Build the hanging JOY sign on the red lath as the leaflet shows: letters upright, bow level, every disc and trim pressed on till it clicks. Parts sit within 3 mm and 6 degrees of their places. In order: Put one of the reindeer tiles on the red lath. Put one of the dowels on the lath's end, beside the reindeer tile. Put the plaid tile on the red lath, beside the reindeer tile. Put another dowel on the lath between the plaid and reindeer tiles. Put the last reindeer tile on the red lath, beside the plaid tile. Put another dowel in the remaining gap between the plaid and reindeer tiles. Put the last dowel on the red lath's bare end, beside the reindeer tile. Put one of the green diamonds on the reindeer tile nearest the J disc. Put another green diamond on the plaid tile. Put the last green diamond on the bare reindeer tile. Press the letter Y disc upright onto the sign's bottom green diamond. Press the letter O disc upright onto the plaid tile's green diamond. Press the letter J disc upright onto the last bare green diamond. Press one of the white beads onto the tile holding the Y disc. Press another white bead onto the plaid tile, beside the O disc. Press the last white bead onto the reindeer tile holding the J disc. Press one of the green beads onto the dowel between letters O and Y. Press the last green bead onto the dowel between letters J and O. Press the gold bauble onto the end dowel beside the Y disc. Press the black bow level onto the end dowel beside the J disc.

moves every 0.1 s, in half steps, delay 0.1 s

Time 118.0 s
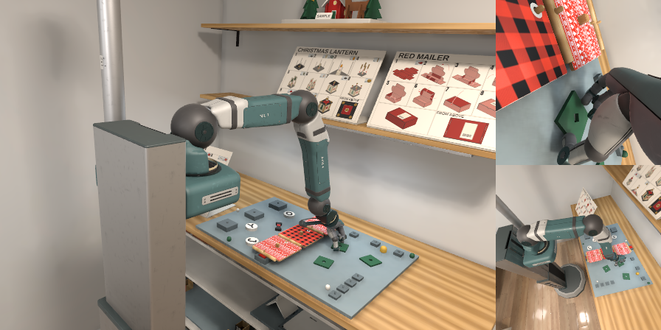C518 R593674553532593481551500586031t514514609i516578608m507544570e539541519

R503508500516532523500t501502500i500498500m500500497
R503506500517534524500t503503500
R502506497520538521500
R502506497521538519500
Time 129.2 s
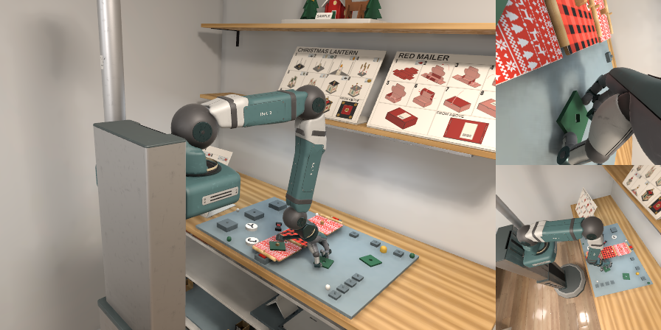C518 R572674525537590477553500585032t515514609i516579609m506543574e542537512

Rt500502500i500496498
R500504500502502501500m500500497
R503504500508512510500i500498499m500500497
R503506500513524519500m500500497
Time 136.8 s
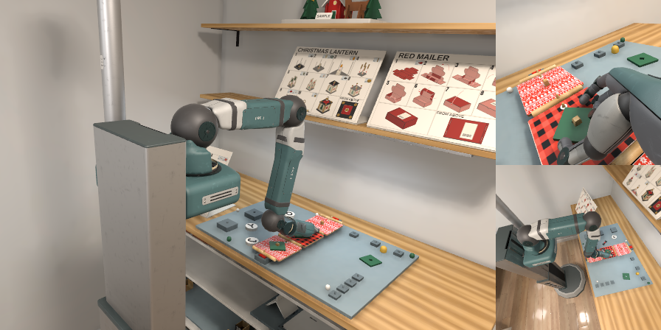C518 R557665563506562579599503489039t515510616i516584617m506543571e532547529

R501478498499500502500m500500502
R507458497494500501500
R528458488473494503500m500500501
R554472475452486503500
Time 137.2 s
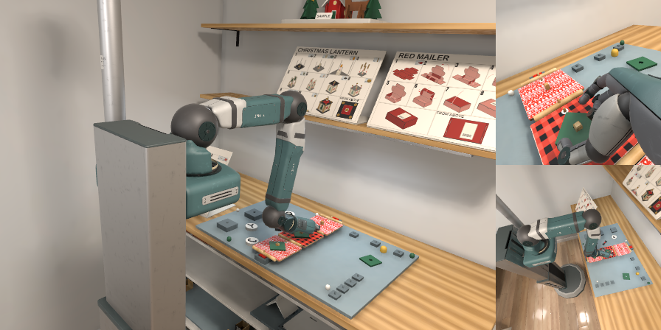C518 R558660562506564576599504490039t515509616i516584617m506543574e532537527

R577482463440480502500
R589486453441476500500
R598490447445474498500
R603494443449472496500
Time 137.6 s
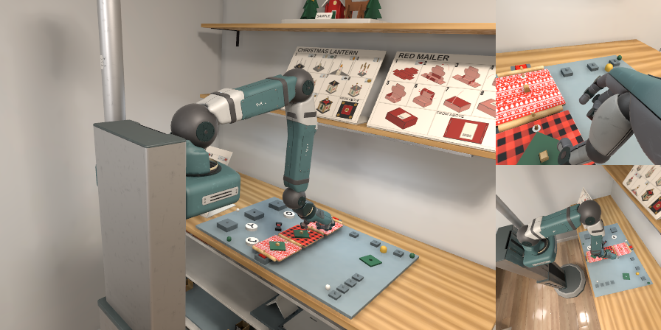C518 R573657553496589545600503503040t515509616i516584617m506544574e536524516

R606498440456470493500
R606500440460468491500
R604504438462468488500
R604508438466468486500
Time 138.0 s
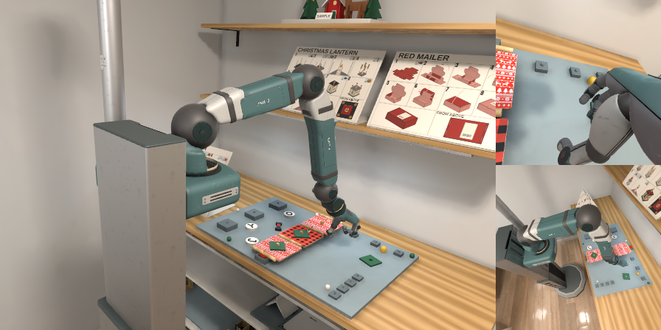C518 R595657541494599515597502524040t515509616i516584617m506544574e541525507

R601520439467468484500
R591528444471470485500
R557520464481480489500
R520508485
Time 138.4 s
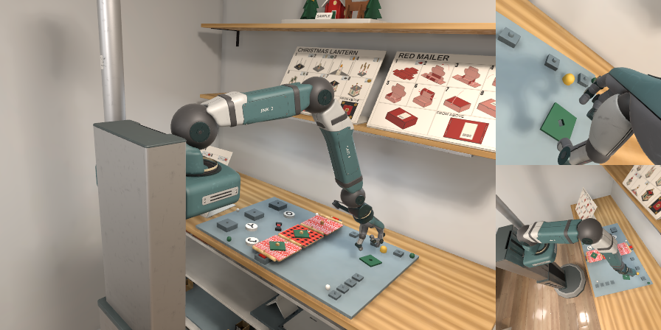C518 R614662529503600492590500544040t515509616i516584617m506544574e546534501

R502500497
hold
R499504502
R492522511500498500500
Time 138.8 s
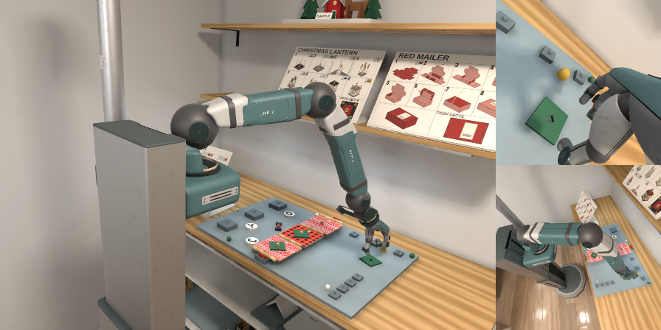C518 R616662528505599491589500546040t515509616i516584617m506544574e547534501

R487540522500496500500
R489544519
R497534508
R500526500
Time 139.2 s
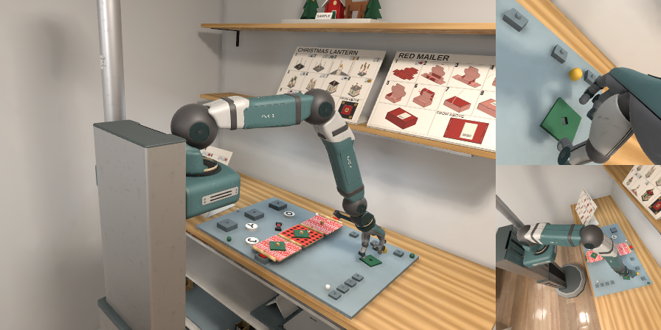C518 R614669531505599491588500547040t515509616i516584617m506544574e547541503

R498524499
R499516502
hold
hold
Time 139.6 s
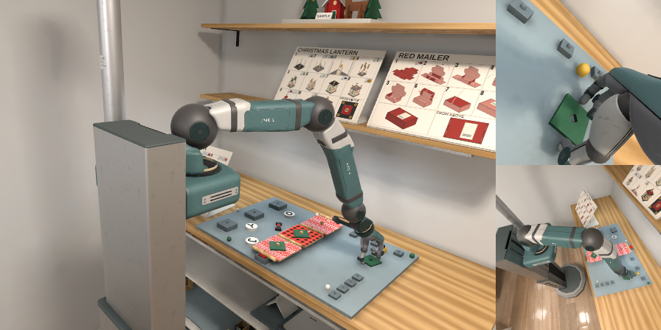C518 R614673531505600492588499547040t515509616i515584617m506544574e547543503

R500512500t501503496i500495492
R500516500t501508494i500494496
Rt501505499i500497500m500500499
Rt500504499i500498501m500500497
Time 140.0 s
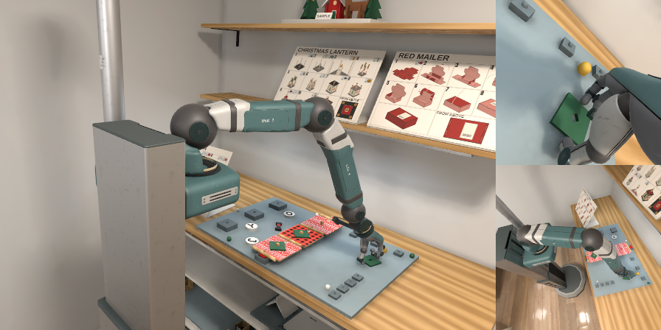C518 R614674531505600491588500547033t515514611i515579612m506544574e547545503

Rt500502500i500499500
Rm500500497
Rm500500497
R499508502502502501500t500503500m500500497
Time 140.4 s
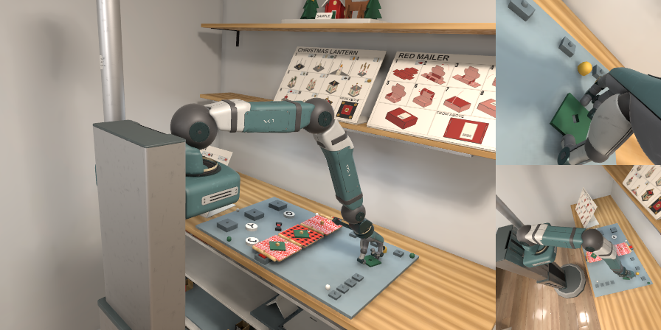C518 R614674531505600492588499547033t515513611i515578612m506544571e547545503

R500510500508512506500
R500512500516524509500m500500497
R501512498520532509500
R501510496523536509500t505503500i500500499
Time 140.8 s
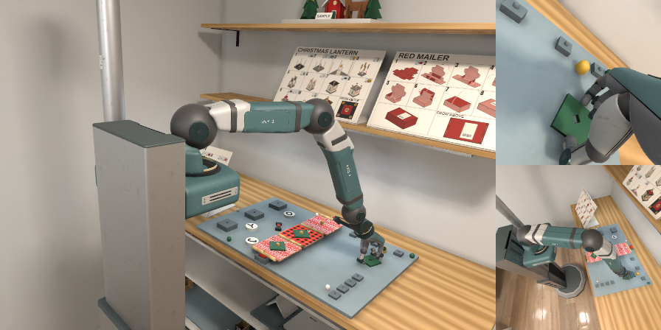C518 R614674531501600499593500537033t511513610i516578611m507544567e547545502

R501510496524536507500
R498510496525536506500
R497510498527536504500
R497510498528536502500t506502500i500498499
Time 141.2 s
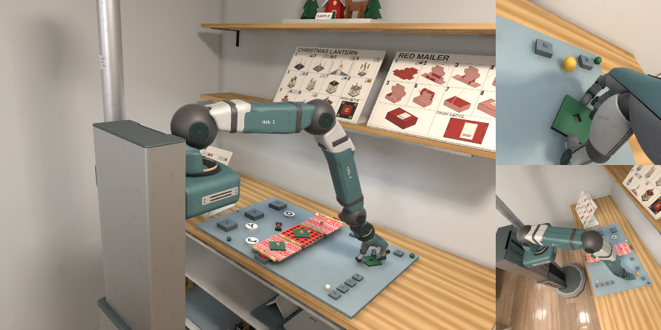C518 R614674531498599516599500513032t512515609i516579610m507544566e548545501

R498510496529536501500t505502500
R498508496530536499500
R498508496531534497500
R496506495531532495500
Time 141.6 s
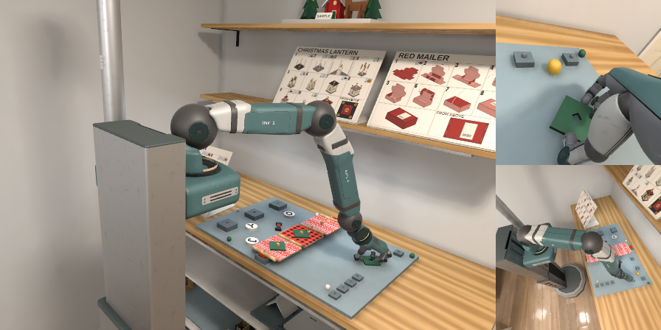C518 R614674532504593536599500489031t516515609i516579610m507544566e548547501

R496506495532530493500
R496504495533528491500
R496504495534528490500
R496504495534524490500
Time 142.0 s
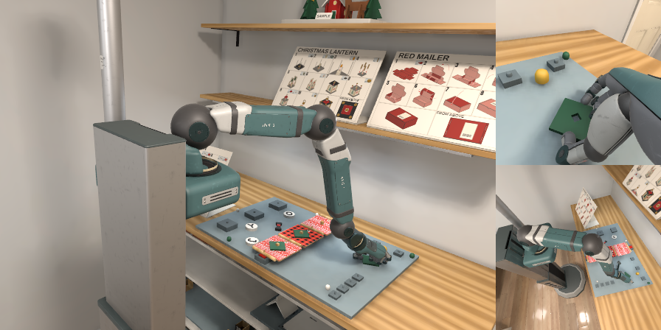C518 R614674532518582554595500469031t517515609i516579610m507544566e548550500

R497504498523516492500
hold
Rt499502500i500497499
hold
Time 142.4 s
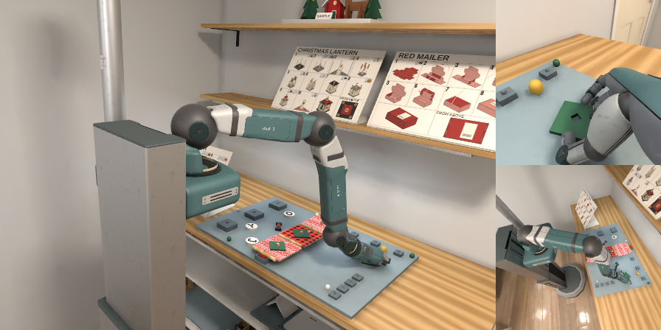C518 R614674532527574562592500461031t517515609i516579610m506544566e548553500

R498502499503502500500
R498504499513508495500
R497504498521512490500
R498502496517510493500
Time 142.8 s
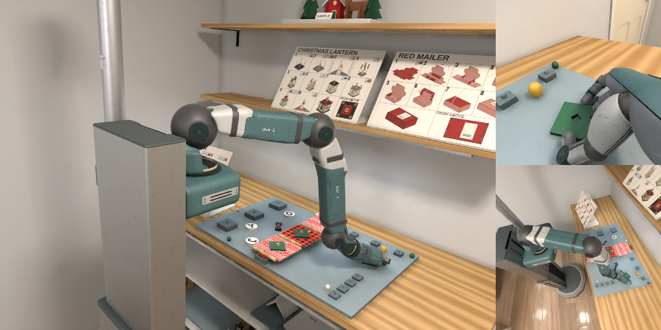C518 R614673532532568566590500457031t516515609i516578609m506544566e548555500

R498500499
R498490499
R499478502
R494458513500498500500
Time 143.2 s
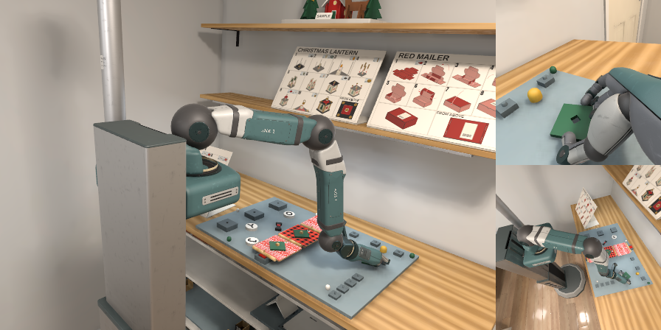C518 R614671532534565568589500455031t516515609i516578609m506544566e548554500

R483444532500494500500
R464446562500486500500
R449456591500480500500t499502499
R439470609500478500500
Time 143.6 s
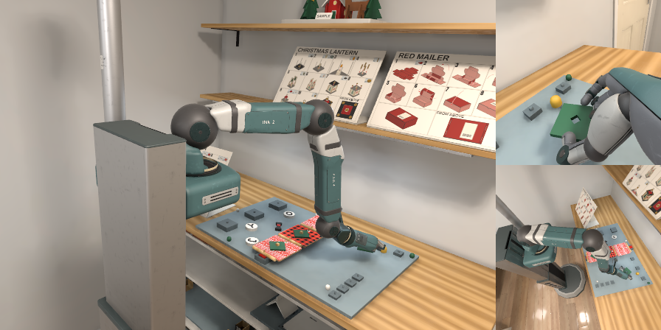C518 R607661543528565571593500463031t516515609i516578609m506544566e546544506

R435480613500476500500
R433488614500476500500
R434492615502476501500
R434498615502476501500
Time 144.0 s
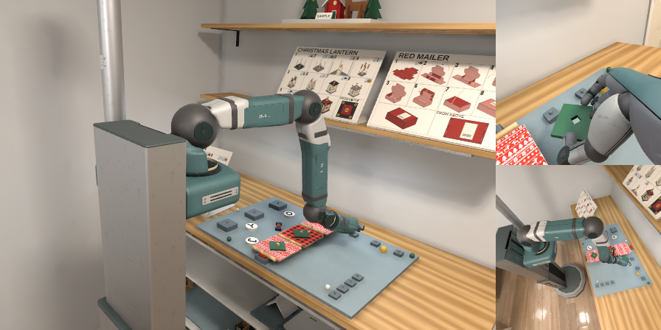C518 R594658566516565574598500479031t515515609i516578609m506544566e539541519

R435502611500476500500
R445516593500480500500
R457526572500486500500
R473522542500492500500
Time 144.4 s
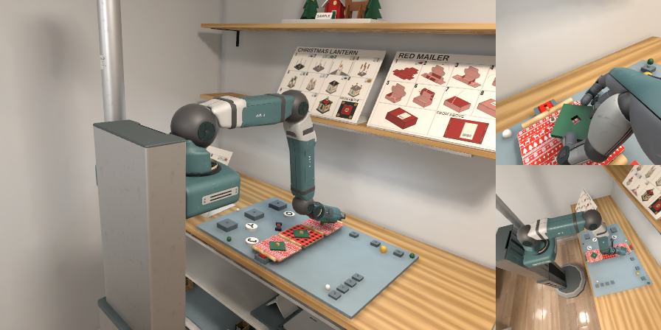C518 R582661585505565576600500493031t515515609i516578609m506544566e532544529

hold
hold
hold
R500500500500500500500
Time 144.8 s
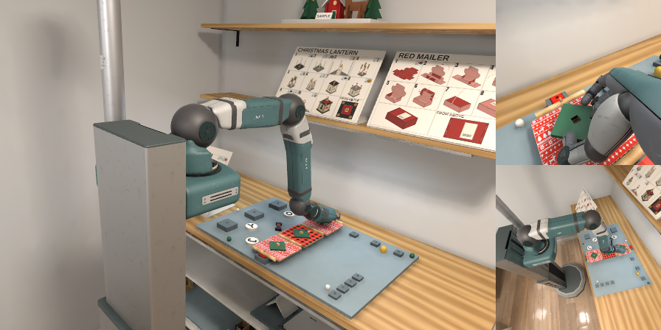C518 R581662587504565576600500494031t515515609i516578609m506544566e531546530

R500500500502500501500
R503500500505504503500
R503500500508506506500
R503500500
R503500500503502502500
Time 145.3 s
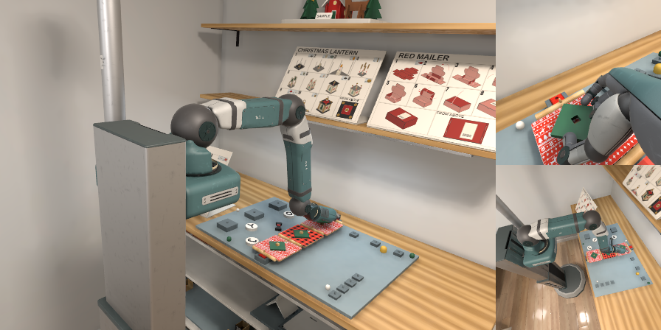C518 R581662587505562578600503491031t515515609i516578609m506544566e531546530

R501502498
R500506500
R500510500
R500512500
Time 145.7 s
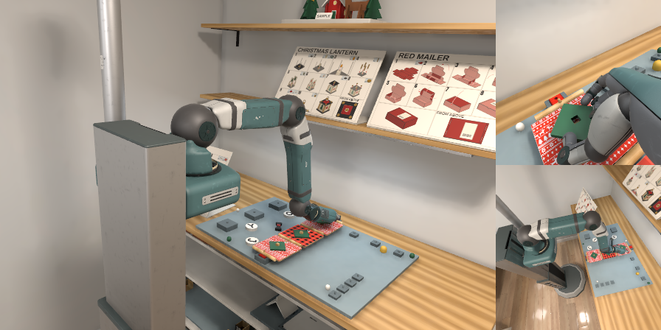C518 R581662587505562579600504491031t515515609i516578609m506544566e531547530

R500512500
R500512500
R500510500
R501510498
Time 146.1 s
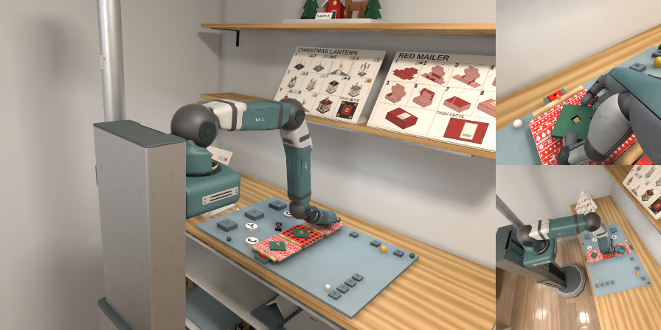C518 R581665587505562579600504491031t515515609i516578609m506544566e531550530

hold
hold
R500500500
hold
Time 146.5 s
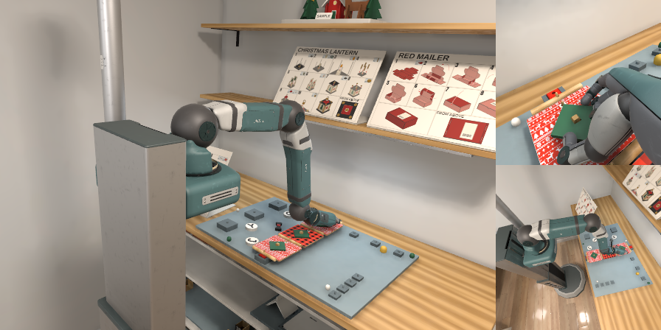C518 R581666587505562579600504491031t515515609i516578609m506544566e531551530

hold
R500496500t500501500i500499500
R500492500t500499502i500501502
R500492500t499497504i499503505
Rt500495507i500505508m500500501
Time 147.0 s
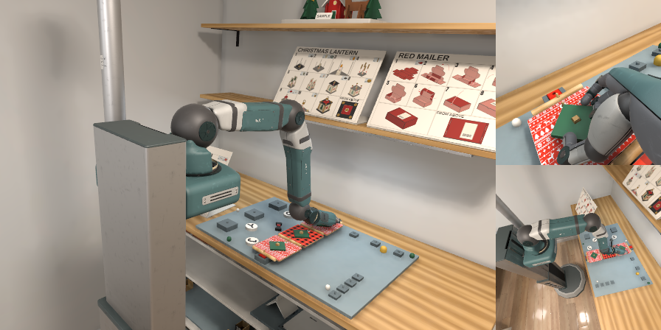C518 R581665587505562579600504491031t515515610i516579610m506544566e531550530

Ri500505506m500500504
Rt500497503m500500506
Rm500500506
hold
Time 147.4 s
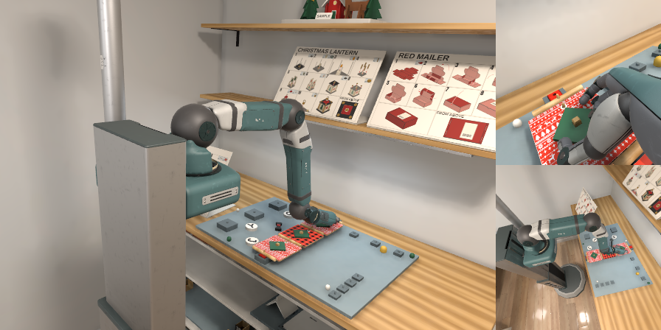C518 R581665587505562579600504491039t515510616i515584617m506544571e531549530

R500496500t500499500m500500502
R500478500
R500462500m500500501
R500470500
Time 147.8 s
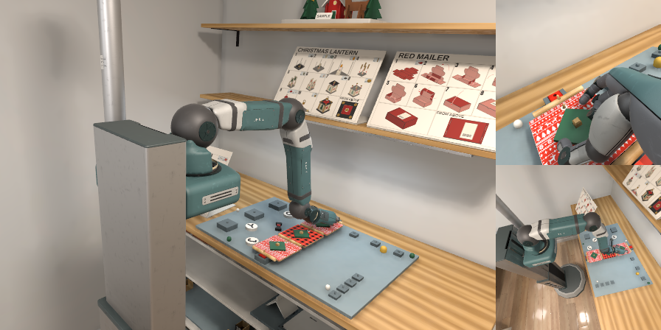C518 R581662587505562579600504491040t515509616i515584617m506544574e531545530

R500488500
hold
R500500500
R496498499496498499500t500501499i500499499
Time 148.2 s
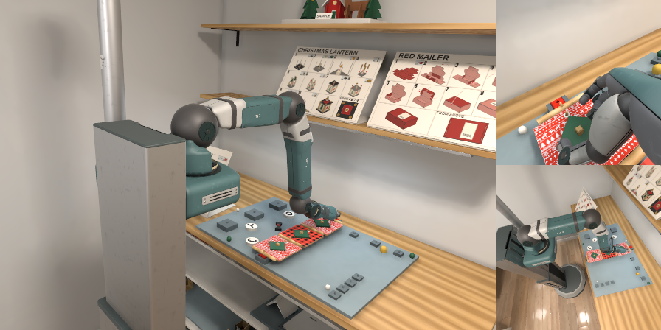C518 R581659587505562579600504491040t515509616i515584617m506544574e531544529

R478490500477486501500t500504500i500497500m500500499
R457482502457472502500t500501498i500499498m499500500
R440482502448462498500t500504500i500497500m500500499
R431486501449456496500t501507499i501493499m500500497
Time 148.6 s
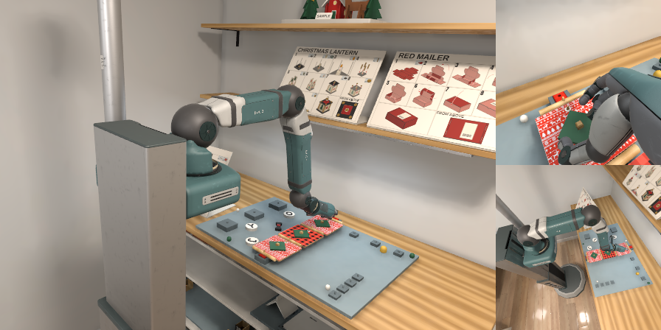C518 R575658586496576565600503503037t515511615i515582616m506544574e528534530

R424492501454452492500t500499499i500501499m500500501
R418494502458450490500
R412496500463446486500m500500502
R410496500465444483500
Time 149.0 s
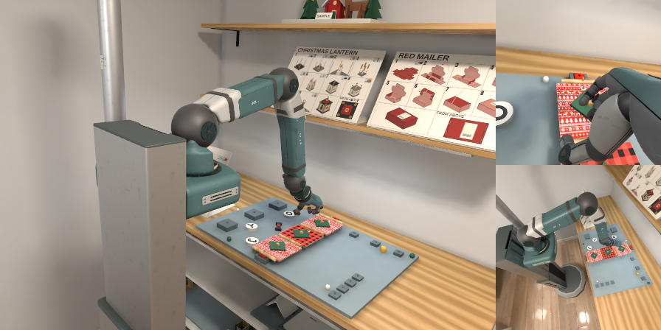C518 R560657585485593534594502535036t515512614i516582615m506544574e522524533

R408498499469442481500
R408500499474442482500
R406504498478442480500
R403504498482442477500
